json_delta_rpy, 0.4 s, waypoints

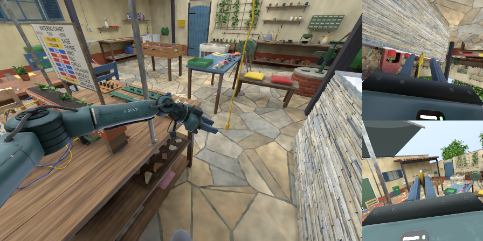R 559 -175 971, 92 23 30, 24 -97 0, 13. L 551 -122 242, 11 -86 -50, 99 12 1, 40. Base. Head 0 35. Camera 117 0 579, 82 0 -58, 0 -100 0

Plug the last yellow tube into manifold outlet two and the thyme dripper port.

{"right": {"position": {"x": -0.1, "y": 0.1, "z": 0.1}, "grip": 0.00}, "left": {"position": {"x": 8.6, "y": -64.9, "z": -1.3}, "rotation": {"roll": -1.2, "pitch": -1.1, "yaw": 0.1}}, "base": {"forward": 0.2, "left": -0.1, "turn_left": 0.0}}
